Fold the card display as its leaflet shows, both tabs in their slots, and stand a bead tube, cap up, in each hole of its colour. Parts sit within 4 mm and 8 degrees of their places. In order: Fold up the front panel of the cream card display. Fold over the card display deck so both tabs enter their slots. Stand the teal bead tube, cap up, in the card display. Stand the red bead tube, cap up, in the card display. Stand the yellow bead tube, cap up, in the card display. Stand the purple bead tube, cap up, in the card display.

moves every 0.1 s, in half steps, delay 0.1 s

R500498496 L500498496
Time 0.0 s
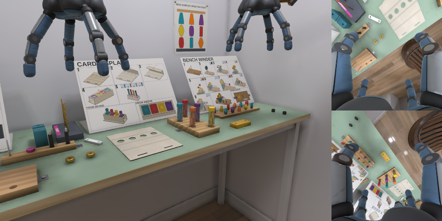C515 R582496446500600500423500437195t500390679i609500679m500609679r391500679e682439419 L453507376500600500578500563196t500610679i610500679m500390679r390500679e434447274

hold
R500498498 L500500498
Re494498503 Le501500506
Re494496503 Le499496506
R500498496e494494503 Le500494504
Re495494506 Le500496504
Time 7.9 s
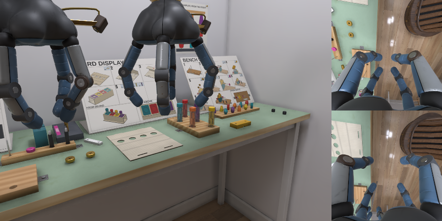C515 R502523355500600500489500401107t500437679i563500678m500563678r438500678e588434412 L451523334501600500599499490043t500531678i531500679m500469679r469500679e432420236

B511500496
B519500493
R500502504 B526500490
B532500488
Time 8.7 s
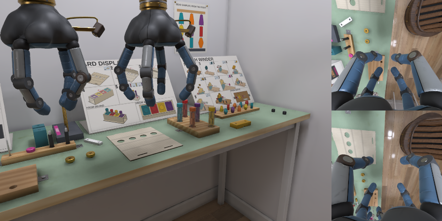C515 R494523378500600500483500401107t500437679i563500678m500563678r438500678e583434431 L442523360501600500599499484043t500531678i531500679m500469679r469500679e416420266

B540500485
B538500486
B533500487
B527500489
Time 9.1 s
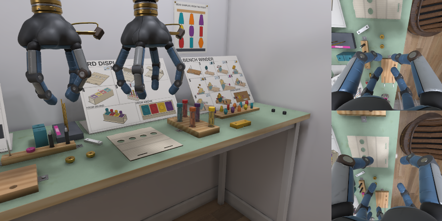C515 R488523396500600500479500402107t500437679i563500678m500563678r438500678e580434445 L436523380501600500598499480043t500531678i531500679m500469679r469500679e406420287

B521499492
B514500495
hold
hold
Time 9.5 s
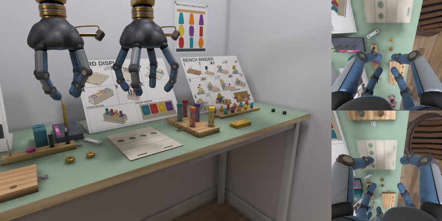C515 R486523405500600500477500403107t500437679i563500678m500563678r438500678e579434450 L434523390501600500597499477043t500531678i531500679m500469679r469500679e402420295

hold
hold
hold
hold
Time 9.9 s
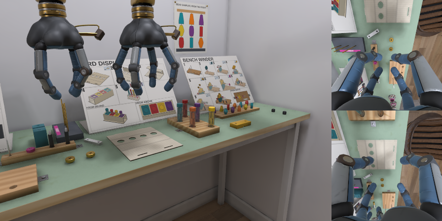C515 R487523404500600501477501403107t500437679i563500678m500563678r438500678e579434450 L434523389501600501597499477043t500531678i531500679m500469679r469500679e402420295

hold
hold
L504496496
hold
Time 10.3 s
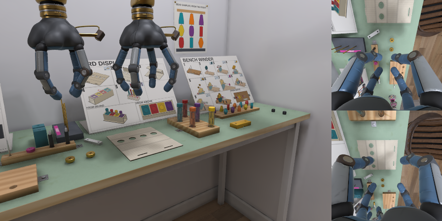C515 R486523405500600500477500403107t500437679i563500678m500563678r438500678e579434450 L433523390501600500597499477043t500531678i531500679m500469679r469500679e402420295

R504502498
R502528500
R502562502502500502500
R504588502504500502500
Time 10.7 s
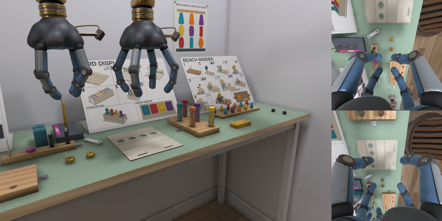C515 R486527405500600500477500403107t500437679i563500678m500563678r438500678e579438448 L434523390501600500597499477043t500531678i531500679m500469679r469500679e402420295

R504600500506500505500e494546475
R504606500506500505500e494546473
R504604500506500505500e494546471
R502582500
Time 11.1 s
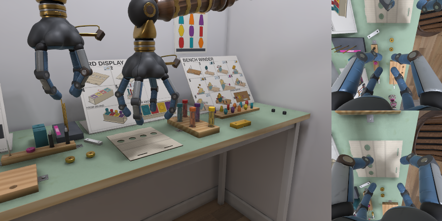C515 R486550405499600504477503403107t500437679i563500678m500563678r438500678e578448443 L434523390501600500597499477043t500531678i531500679m500469679r469500679e402420295

R502556500
R504528500502500502500
R504510498
hold
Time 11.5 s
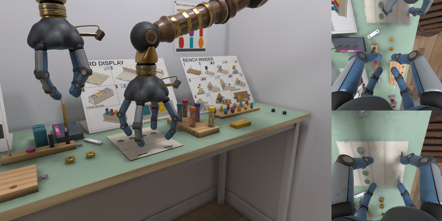C515 R486560405498600505477504403107t500437679i563500678m500563678r438500678e577451440 L434523390501600500597499477043t500531678i531500679m500469679r469500679e402420295

hold
R502516502
R502534504
R502534502
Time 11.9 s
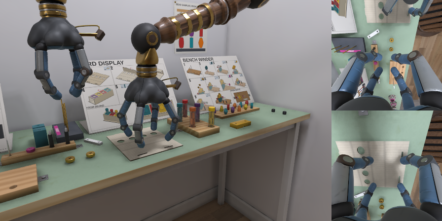C515 R486563406497600505477504403107t500437679i563500678m500563678r438500678e577453439 L434523390501600500597499477043t500531678i531500679m500469679r469500679e402420295

R502522500502500502500
R504510498i500500501m500500501
R506510497 L506502503498500500500
R509508491 L524510522492500495500
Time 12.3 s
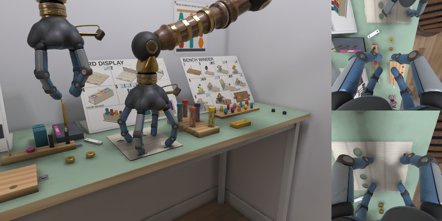C515 R486566406497600505477504403106t500437679i563499678m500562678r438500678e577454438 L434523390501600500597499477043t500531678i531500679m500469679r469500679e403420296

R516508479m501502502 L545520542485500491500
R527510462i502503501e506508497 L561530558479500488500e528530613
R537508447502498502500m503505502 L573534565475500488500e541534628
R542508437i505505502m505507502 L577536565475500486500e553540629
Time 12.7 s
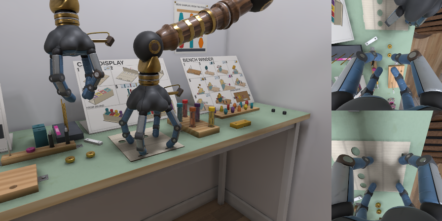C515 R489566401497600505477504403102t500437679i560497678m496559678r438500678e579455438 L444529399508599488597489478044t500531678i531500679m500469679r469500679e408426318

R540508437i506506502m506507502 L577540563475500486500e563542624
R530508452510498505500i507506502m506508502 L575544559475500486500e576544621
R521506472519500510500 L575546557475500486500e588546618
R516506479525500514500i507505501m505506501 L572550554479500488500e595546609
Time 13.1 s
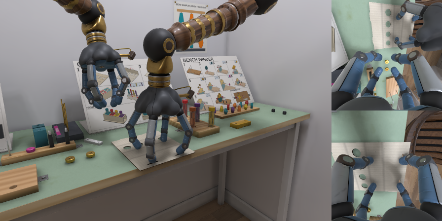C515 R496565391494599508478507403105t500437679i561499678m499562679r438500678e581457437 L460538412520593468595474482044t500531678i531500679m500469679r469500679e424436344

R514506483529500517500m505507501 L570552550481500488500e604546601
R511508487521498512500i508505502m506508501r499500501 L557544539485500491500e595536583
Rm507509501 L542532526489500493500
R504510496i509504502 L523516514
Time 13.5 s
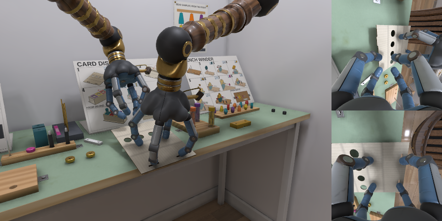C515 R497564389485596522477519405105t500437679i561500678m498561679r437500679e580459436 L474548422528585455592463487044t500532678i531500679m500469679r469500679e443443361

L508506503500500500500
Ri509503502m507508501
Ri509503502m503505501
hold
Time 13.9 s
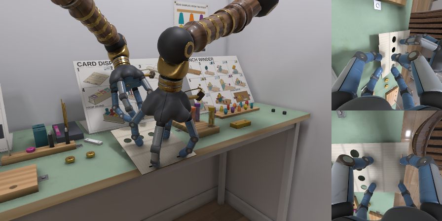C515 R497564389486596523477519405109t500437679i563501679m503566679r437499679e580459436 L476549423529584454591462487044t500532678i531500679m500469679r469500679e445444362

Rm501503501
Ri508502501m500502501r500501500
Ri508501501m499501501 L500498500
Ri508500501m498501501r500502500
Ri507500501m498500501
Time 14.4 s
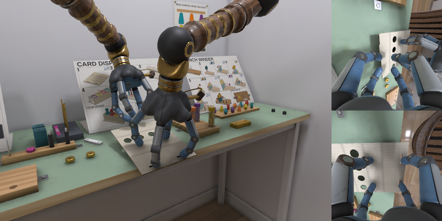C515 R497564389486596522477519404109t500437679i565502679m503566679r436500679e580459436 L475549423529584454592462487044t500532678i531500679m500469679r469500679e445444362

Rm497500500
Ri506499501m497500500
Ri505499501m496499500 L500508500498500498500
Rm496499500r501501500 L500526502492500495500
Rm496499500 L500542504491498493500
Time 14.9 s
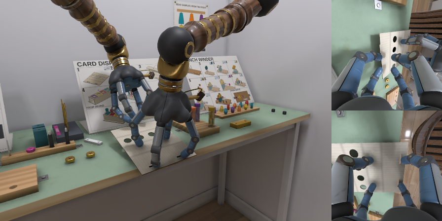C515 R497564388486596522477519404108t500437679i565501679m502565679r436500679e580459436 L475552424530582452591460488044t500532678i531500679m500469679r469500679e449446365

Ri504499501m496499500 L504542500492500495500
Rm496498500 L505532494
L512520481500500502500
Ri504498501 L517508467
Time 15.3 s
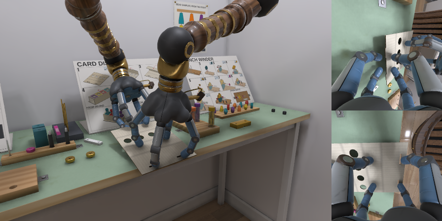C515 R497565388486596522477519404108t500437679i565501679m499565679r436501679e580459436 L476559423532579449590457490044t500531678i531500679m500469679r469500679e458450368

R497512506494502495500i503498501m498498500r502501500 L517500469
R495516512479502488500 L510492483
R495520516471500483500m498499501r501501500 L507490491498500498500e499494506
R497524516470500481500 L507490493496500498500
